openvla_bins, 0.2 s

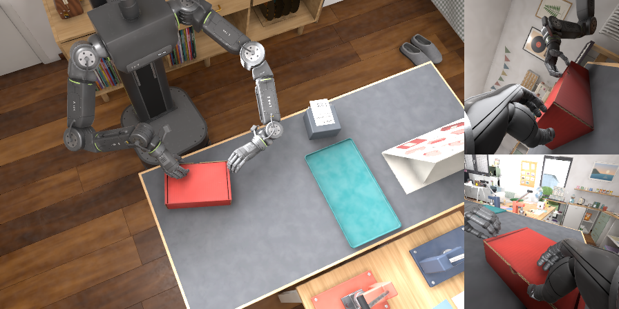R -180 43 1428, 49 21 84, 39 82 -43, 33, tips 12 17 104, 18 62 105, 3 62 105, -9 66 102, -23 64 92. L 8 46 1449, -41 78 47, 69 -6 72, 28, tips 12 -19 104, 18 -60 105, 3 -60 105, -10 -60 102, -23 -62 92. Base. Camera 1440, 3 -36 -93

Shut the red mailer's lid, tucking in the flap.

128 128 128 128 128 128 104 128 128 128 128 128 128 128 128 128 128 125 128 128 128 128 128 128 128 128 128 128 41 128 128 128 128 128 128 128 128 128 128 128 128 128 128 128 128 128 128
